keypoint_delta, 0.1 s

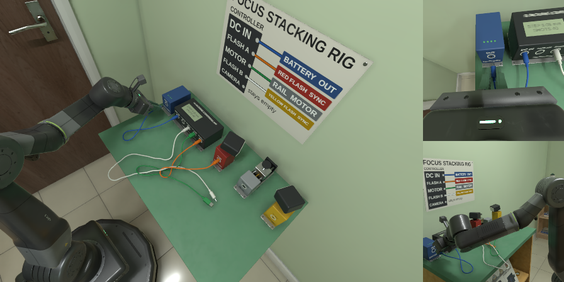R -163 642 595, 54 71 45, 64 -1 -77, 11. Base. Camera 701, 9 82 56, 99 -10 0

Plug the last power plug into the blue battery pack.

R503505507507499492493500509
